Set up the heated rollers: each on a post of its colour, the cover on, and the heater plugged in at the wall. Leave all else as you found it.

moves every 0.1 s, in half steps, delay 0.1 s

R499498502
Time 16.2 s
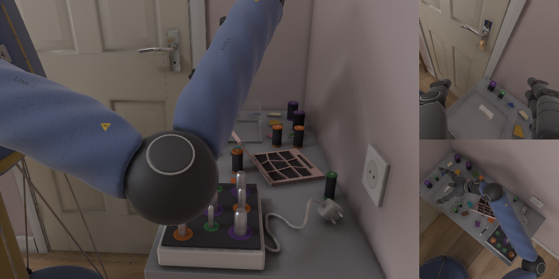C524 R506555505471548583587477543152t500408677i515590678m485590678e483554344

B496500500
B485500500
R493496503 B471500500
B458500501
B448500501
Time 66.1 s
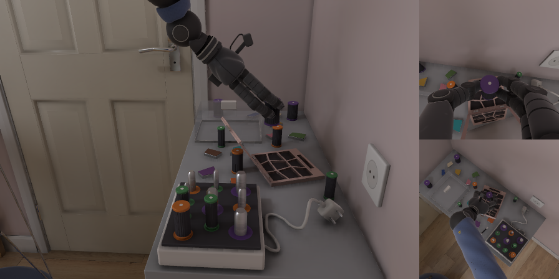C524 R530565438574568499499501400029t500473677i515524678m485525678e427455347

R447472410499508502500
R448472408499506502500e451484422
R448476408499506502500e446486422
R449488409500506500500e449498424
R452506416500506500500
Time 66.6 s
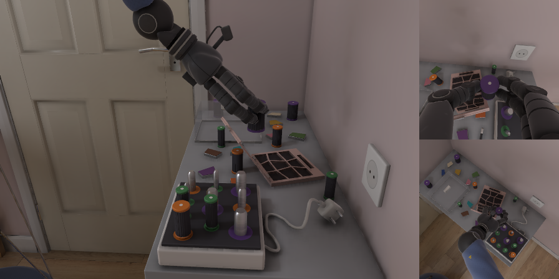C524 R517559413573568495493501400029t500473677i515524678m485525678e414451325

R464532438499506502500
R476554460
R489556483
R494544494e511544483
R496524499e509536487
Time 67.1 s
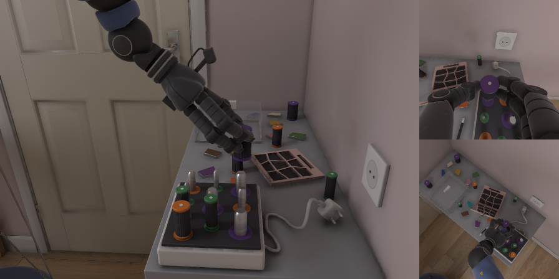C524 R511568401573568493490500400029t500473677i515524678m485525678e411457318

hold
hold
hold
hold
hold
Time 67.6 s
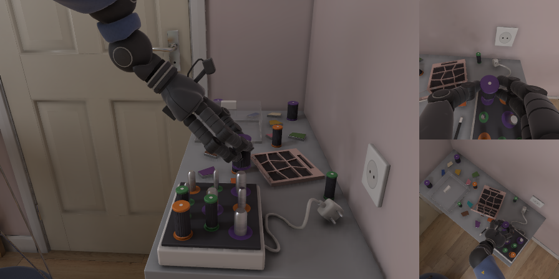C524 R510572400572569493490500400029t500473677i515524678m485525678e412461316

R498496503
hold
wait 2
R498510503
R498524503
R498532503
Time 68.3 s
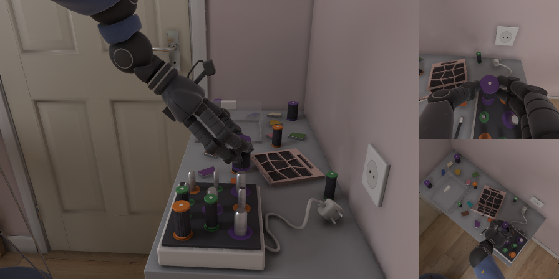C524 R510574401572569493490500400029t500473677i515524678m485525678e413462317

R499532502
R499534502
R498536503
R498534503e511546490
R499528502e508558481
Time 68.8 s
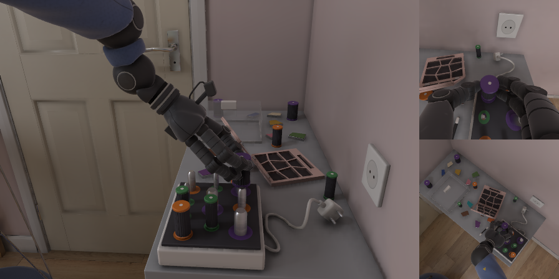C524 R510584401572569493490500401029t500473677i515525679m485526678e417470317

R499518502501500498500e504546483
R499510502t500508498i500493498m500494499e501524491
Rt500503499i500498499m500498499e501512496
Rt500499500i500501500m500501500
Rt500498500i500502500m500502500
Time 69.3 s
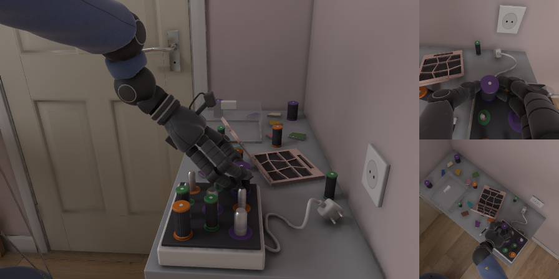C524 R510587401573568493490500401031t500472677i515526679m485527678e417475315

Rt500497500i500503500m500503500
Rt500496500i500504500m500504500
Rt500495500i500506500m500506500
Rm500503500
hold
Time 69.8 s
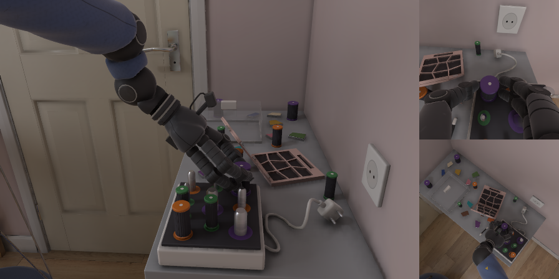C524 R510587401573568493490501401043t500467677i515532679m485532678e417475315

hold
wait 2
R496470502t500499500m500501500
R498442503
R500414507
R503404514499502502500
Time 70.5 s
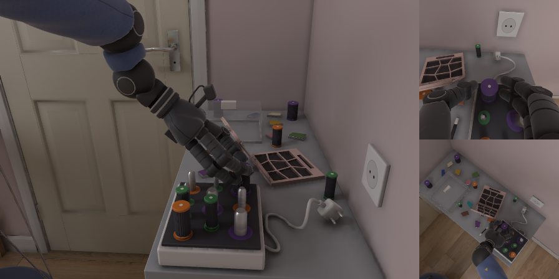C524 R510580401573568493490501400045t500465677i515533679m485533678e415470314

R514412540498504503500e509446542
R528436566499506504500e533454574
R538470587499506504500e551474593
R541500594499506504500e560496602
R540516596499506504500e561510604
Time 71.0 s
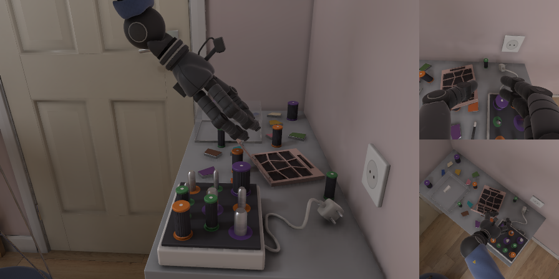C524 R517565415570570491487500401045t500465677i515533679m485533678e423460333

R540520596501506506500e558518605
R540520596501506506500e554520604
R539520597502508504500
R539520597501508503500
R540522596501506503500
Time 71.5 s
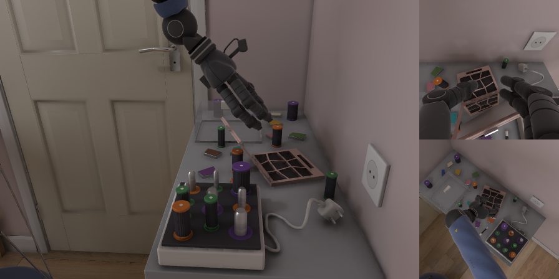C524 R528571440566574487480500402046t500465677i515533679m485533678e436464362

R542522597501506506500
R541522594501506506500
R540520596502504504500
R540522593502504501500
R536522583502504501500
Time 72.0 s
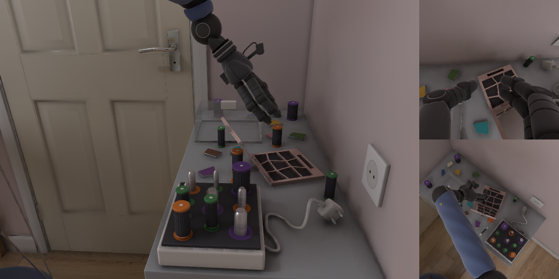C524 R538577463561577484475500403046t500465677i515533679m485533678e442471385

R529524572502504501500e510536588
R519528548
R509532527500500500500
R503522509
hold
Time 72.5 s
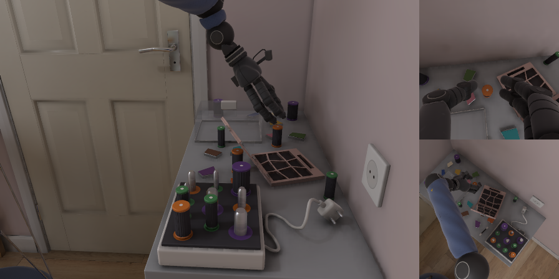C524 R545586479559579483472500404046t500465677i515533679m485533678e445480405

hold
hold
hold
R498516503
R498534503t500504500i500497500m500496500
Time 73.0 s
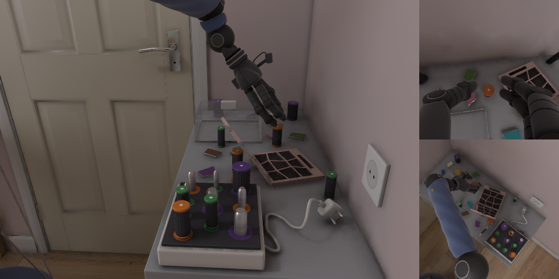C524 R545586479559579483472500404046t500465677i515533679m485533678e445481405

R498544503t500504499i500496499m500497499
R498540503m500497500
R496534502t500504499i500496499m500497499
R496526502t500501500i500499500m500499500
hold
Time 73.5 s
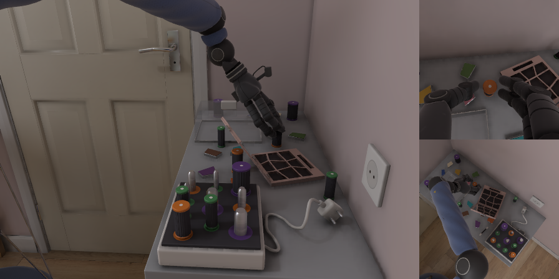C524 R545597479559579483472500404036t500470676i515528678m485529678e446487406

R499500502i500501500
Rt500503500i500496500m500497500
Rt500504500m500496500
Rt500504500i500495500m500496500
Rt500504500i500496500m500496500
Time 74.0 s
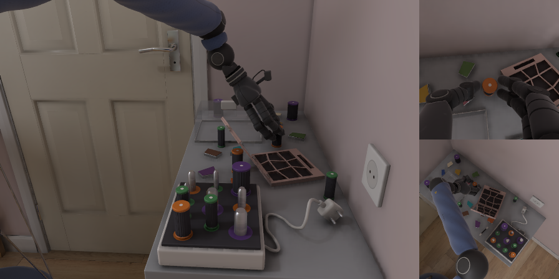C524 R545598479559579483472500404030t500473676i515525678m485526678e446488406

Rt500504500i500496500m500496500
Rt500504500i500496500m500496500
Rt500504500i500495500m500496500
Rt500501500i500499500m500499500
Rt500504499i500497499m500497499
Rt500508497i500494498m500495498
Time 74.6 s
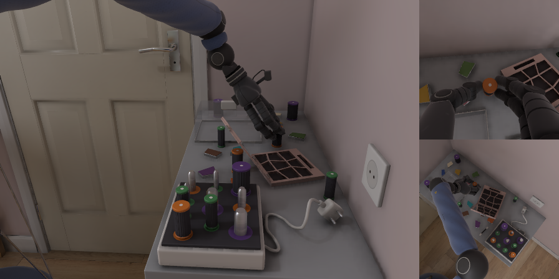C524 R545598479559579483472500404023t500476677i515521678m485522678e446488406

Rt500509496i500493497m500494497
Rt500510497i500492498m500493498
hold
hold
R497468501i500492497m500493498
R495438497
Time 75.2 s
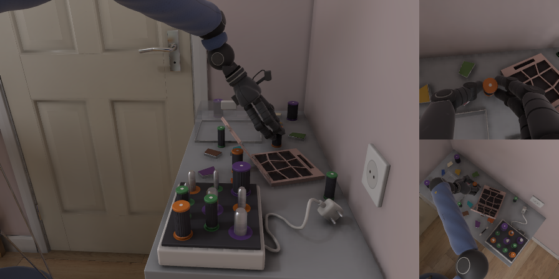C524 R545598479559579483472500404021t500478676i515521678m485522678e446487405

R489414481500494500500
R480412461499486502500
R475422433500480500500
R466442413500476500500
R462458401502474501500e471460352
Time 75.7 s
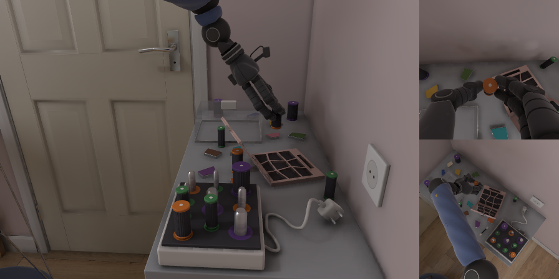C524 R541578469561578489483500401021t500478676i515520678m485522678e442471383

R460466400501472503500
R459470399499470502500
R459472399499468502500
R460470397500468500500
R460470397500468500500
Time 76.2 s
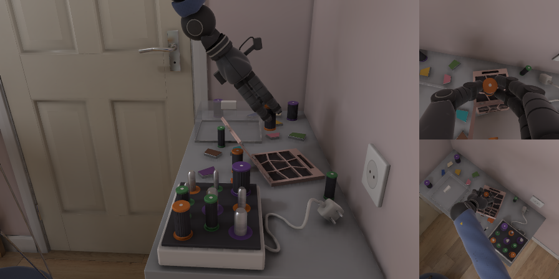C524 R531570443562579506509500400021t500478676i515520678m485522678e429464343

R460470397502468501500e422502356
R460470397501468503500
R460468397499468502500
R460472397499468502500
R461470398500470500500
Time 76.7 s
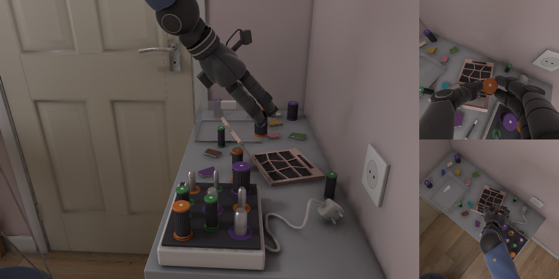C524 R521562416557579523537500407021t500478676i515520678m485522678e408466308

R460472400502472501500e410520403
R460484400500474500500
R462500405500476500500
R472532426499480502500
R483554453499484502500
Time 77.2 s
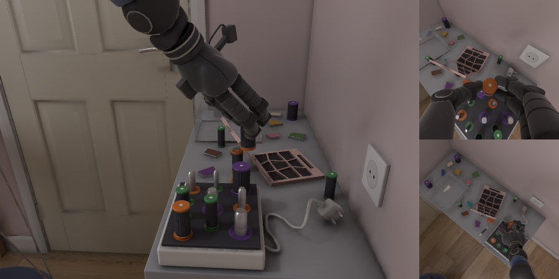C524 R511559390551578536558500419021t500478676i515520678m485522678e387473286

R492558480e492534483
R496544495e500522493
R496522502500500500500e502514497
Re501508498
hold
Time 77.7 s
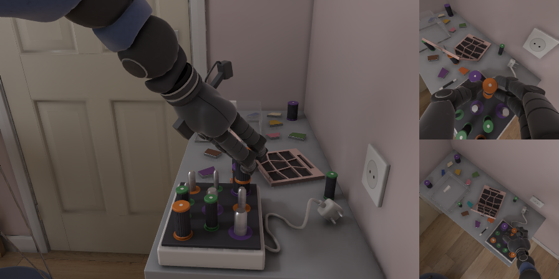C524 R509571385548579539563500422021t500478676i515520678m485522678e386477284

R499496502
R499500502
R501510503501500503500
R502522504499500504500
R502528504499500504500
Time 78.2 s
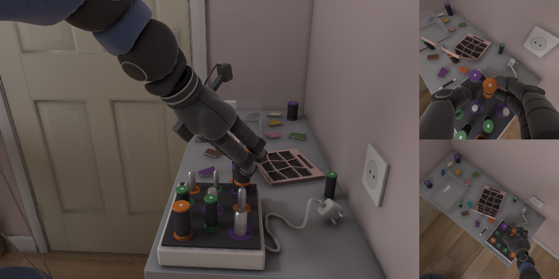C524 R509572385547579539563501422021t500478676i515520678m485522678e387478284

R499530502
R496534502
R496536502
R499534502e507516500
R499528502e508512503
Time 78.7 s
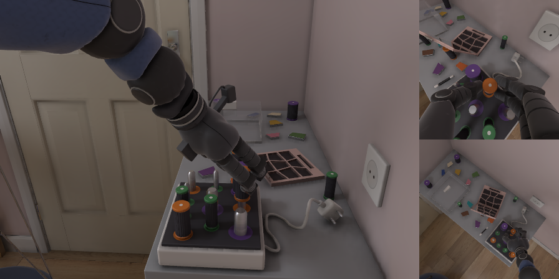C524 R510582386546580539563502422021t500478676i515520678m485521678e390482285

R499518502
R499510502t500507498i500495499m500495499
R499502502t500503499i500498500m500498500
Rt500499500i500501500m500501500
Rt500498500i500502500m500502500
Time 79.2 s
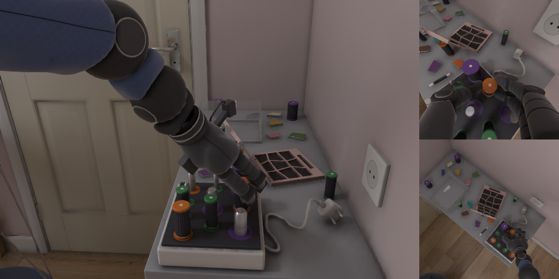C524 R510586385546580539563502422022t500477677i515521678m485522678e391483286

Rt500497500i500503500m500504500
Rt500496500i500505500m500505500
Rt500495500i500506500
Rm500503500
hold
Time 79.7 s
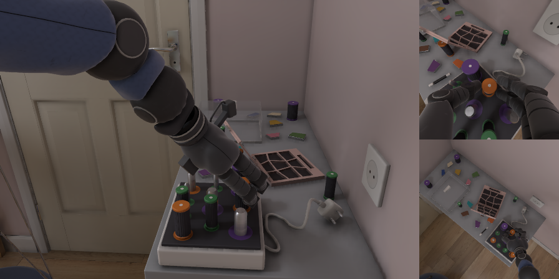C524 R510587386546580539563502422033t500471677i515527678m485527678e391483286

hold
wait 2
R499468502t500499500i500502500m500502500
R504440505500502500500
R528432516502512497500
R554448531503522492500
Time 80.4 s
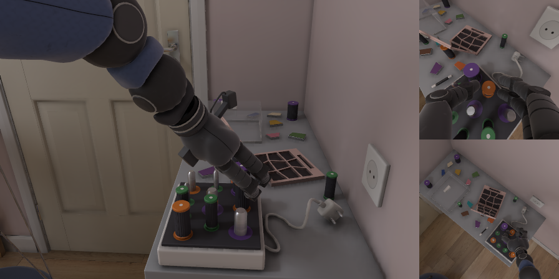C524 R511579386547580538561502421038t500469677i515530678m485529678e391480286

R573476538504530491500e554492545
R579500540505534489500
R577510539506536487500
R574510537504538486500
R571508537502538487500
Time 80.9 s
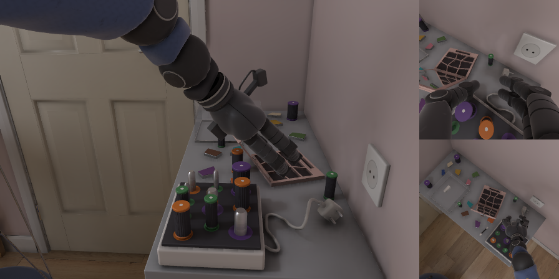C524 R531576395562574526537502407038t500469677i515530678m485530678e406480300

R572508540502538487500
R574510541502538487500e574512584
R577512539500536486500
R577514539500534486500
R571516537499532487500
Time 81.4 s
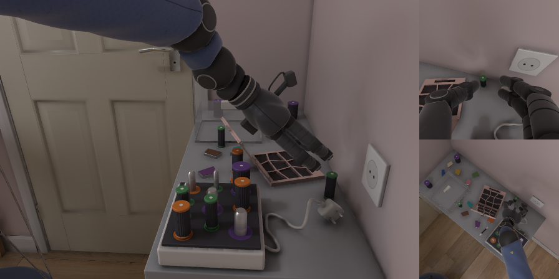C524 R552579404575566504505501400039t500469677i515530678m485530678e425483322

R552526527497524491500
R528532516497516493500
R509524504
hold
hold
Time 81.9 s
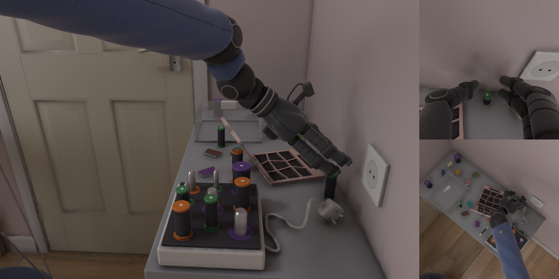C524 R562586409578562492490500401039t500469677i515530678m485530678e432488334

R498498503
hold
hold
R494516506
R491534511t500504500i500496500m500496500
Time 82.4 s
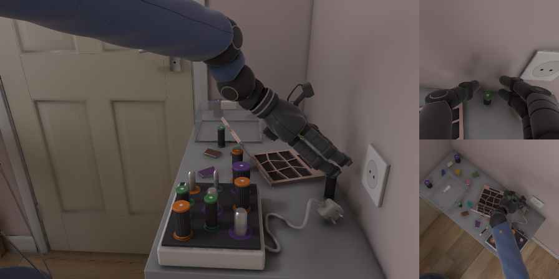C524 R562586409578562492490500401039t500469677i515530678m485530678e433489334

R492548509t500504499i500497499m500498499
R497548505t500503500i500497500m500497500
R497542501t500503499i500498499m500498500
R497530501t500506498i500495499m500496499
Rt500499500i500499500m500499500
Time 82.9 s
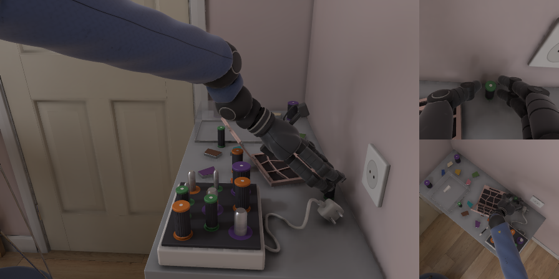C524 R560599410578562492490500401030t500474676i515526678m485526678e434495335

R498500503t500498501
Rm500501501
Rt500504500i500496500m500496500
Rt500505500m500496500
R497498501t500505500i500496500m500495500
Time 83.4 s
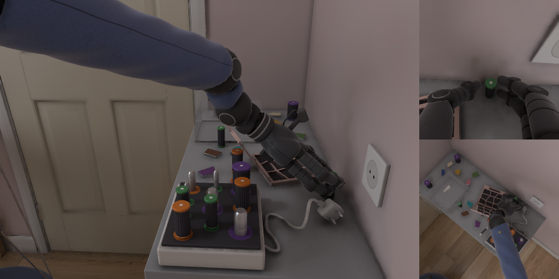C524 R560600410578562492490500401026t500475676i515524678m485524678e434496336

Rt500504500i500496500m500496500
Rt500505500i500496500m500496500
Rt500505500i500496500m500495500
Rt500501500i500500501m500499500
Rt500504498i500497499m500497499
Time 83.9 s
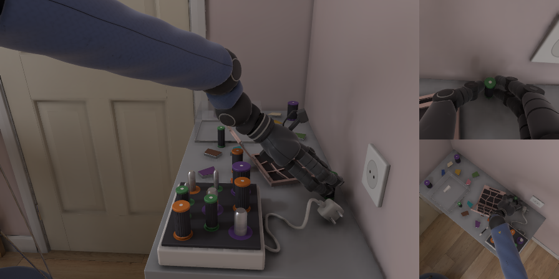C524 R560600410578562492490500401017t500480677i515520678m485520678e434496335

Rt500508496i500494497m500495497
Rt500510496i500493497m500493497
hold
Ri500493498m500492498
hold
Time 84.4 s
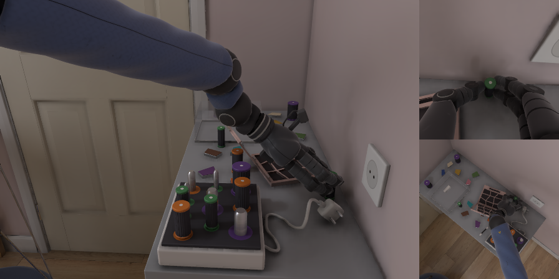C524 R560600410578562492490500401016t500481676i515519677m485519678e434496335

hold
R499470502e501488503
R494442501e495472497
R476418501e482456481
R452416497500496500500
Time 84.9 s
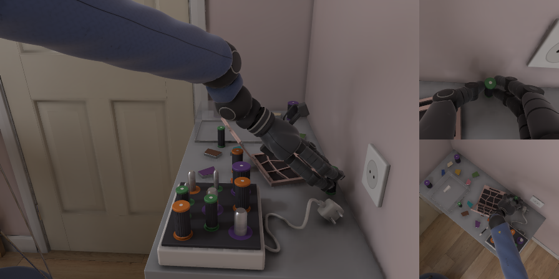C524 R560592410578562492490500401015t500481676i515519677m485519678e432490333

R428428496500494500500
R412446492499494502500
R402456493499492502500
R401458495500492500500
R399460494500492500500e454472446
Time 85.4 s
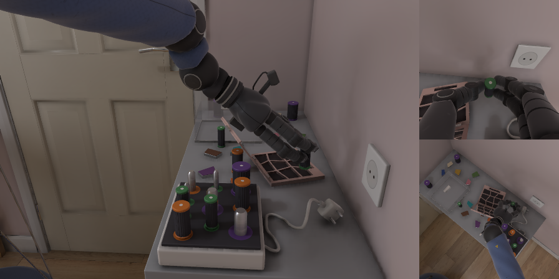C524 R539577408579561497496500400015t500481676i515519678m485519678e421480318

R401458495499492502500
R400458492499492502500
R400460492499492502500
R400462492500492500500e450480453
R403470494500494500500
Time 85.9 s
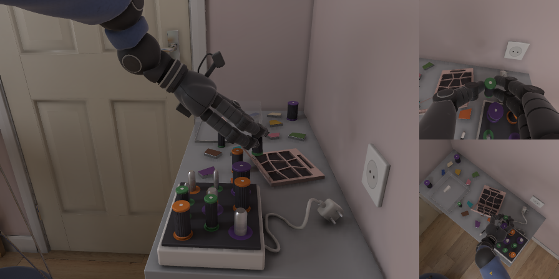C524 R513566405579561502503500400015t500481676i515519678m485519678e408473305

R418496497499496502500
R439526498499496502500
R467542500
R486540500
R494524501
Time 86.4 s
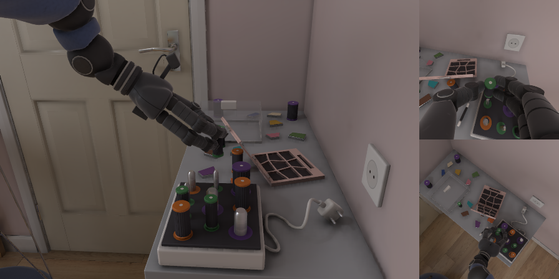C524 R497569404579561505506500400015t500481676i515519678m485519678e404474300

hold
hold
hold
R499510504500500507500
R501522506498500513500e509500508
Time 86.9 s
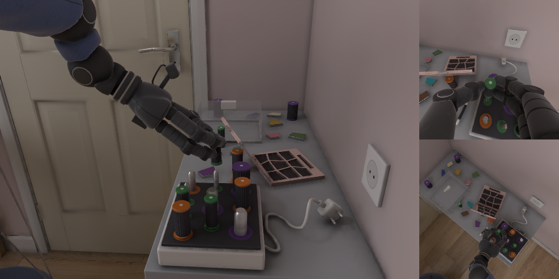C524 R497572404579562505506500400015t500481676i515519678m485519678e405477300

R502528504e511506509
R499530502498500503500
R496534502
R496536502
R498534503
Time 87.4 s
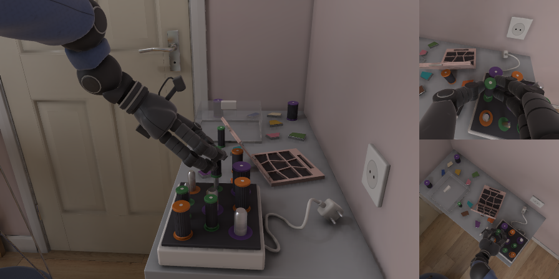C524 R497581404575566504506499400015t500481676i515519678m485519678e408480302

R499530502
R499518502
R497510501t500507498i500495499m500494498
Rt500502499i500498499m500498499
Rt500499500i500501500m500501500
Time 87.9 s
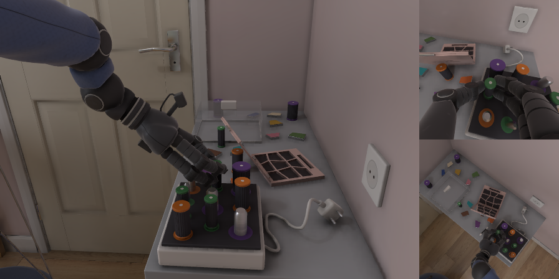C524 R497588404575566504507499400016t500481676i515519678m485519678e409484302

Rt500498500i500502500m500502500
Rt500497500i500504500m500503500
Rt500496500i500504500m500504500
Rt500496500
Ri500502500m500503500
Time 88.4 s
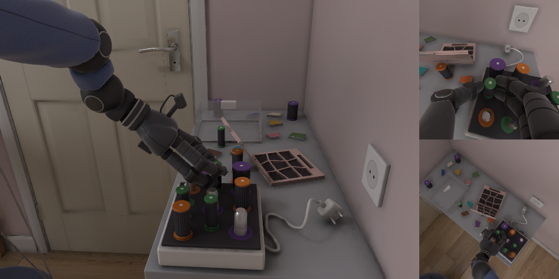C524 R497588404575566504507499400024t500476677i515523678m485523678e409484302

Rt500498500
Ri500501500
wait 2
R498466503t500492500i500509500m500508500e492482497
R499434504t500488500i500513500m500512500e487462498
R502406511500498500500e483448501
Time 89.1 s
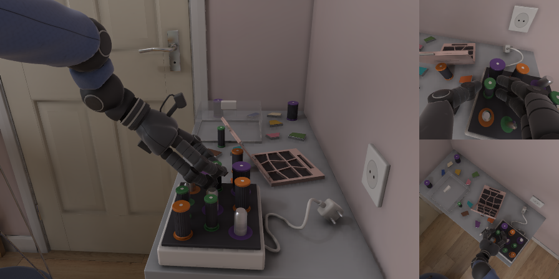C524 R497584404575566505507499400037t500470677i515529678m485529678e408479302

R510398525t500494500e491446511
R524410551500496500500e513452535
R539436576498494499500m500501500e534464554
R551470593499494497500e552482570
R554496600499494497500
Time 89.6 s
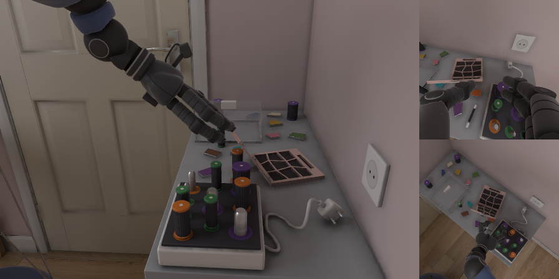C524 R504563416575566507511499401053t500461677i515537678m485537678e413467314

R553510602499494497500
R551510601501492496500
R551514601502492497500e552522570
R552514599502490497500e548522572
R553514602501490496500e546524573
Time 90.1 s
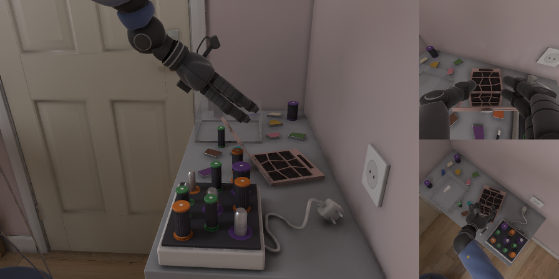C524 R519566443575565512516499401053t500461677i515537678m485537678e428470335

R551514601501490496500e544532572
R551512601503490495500e539528571
R551514601503490495500e537530572
R554514600502490497500
R554514600501490496500
